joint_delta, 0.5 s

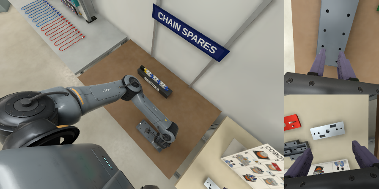R joints -59 123 1 107 -26 2 127, 340 -486 187, 0 0 -100, 0 100 0, 94. L joints 52 5 -104 87 -70 -37 81, 271 -31 73, 0 0 -100, 100 2 0, 30. Torso joints 674. Base. Head 47 69. Camera 198 41 921, 25 26 -93, 73 -68 0

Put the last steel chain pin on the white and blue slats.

R501499499500500501499500 L475425497447487485528500 B500500500
